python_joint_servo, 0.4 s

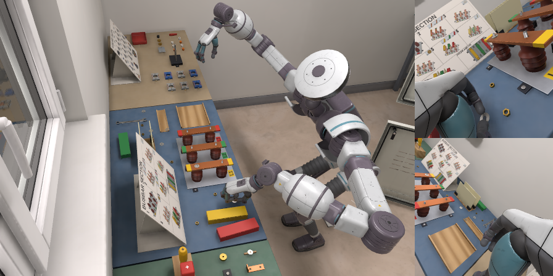R joints 143 82 -62 105 103 -93 4, 599 -477 302, 0 0 -100, 91 42 0, 52, tips 21 22 153, 30 94 155, 6 94 154. L joints 132 81 -89 131 69 -62 42, 646 308 15, 5 -1 -100, -97 25 -6, 5, tips 24 -39 133, 27 -73 135, 9 -55 82. Torso joints 243. Base. Camera 988 1241 1262, -17 -73 -66, -98 21 2
right.servo_j([2.488, 1.431, -1.078, 1.840, 1.800, -1.623, 0.074])
right.gripper.move(0.052)
right.move_thumb(0.021, 0.022, 0.153)
right.move_index(0.030, 0.094, 0.155)
right.move_middle(0.006, 0.094, 0.154)
left.servo_j([2.306, 1.408, -1.546, 2.288, 1.197, -1.082, 0.731])
left.gripper.move(0.005)
left.move_thumb(0.024, -0.039, 0.133)
left.move_index(0.027, -0.073, 0.135)
left.move_middle(0.009, -0.055, 0.082)
torso.move(0.243)
base.move(0.000, 0.000, 0.000)

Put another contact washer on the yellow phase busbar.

right.servo_j([2.482, 1.432, -1.072, 1.840, 1.800, -1.624, 0.073])
right.move_index(0.030, 0.095, 0.154)
left.servo_j([2.379, 1.284, -1.480, 2.296, 1.239, -1.238, 0.854])
left.gripper.move(0.002)
left.move_thumb(0.025, -0.041, 0.132)
left.move_index(0.027, -0.071, 0.134)
left.move_middle(0.009, -0.055, 0.084)
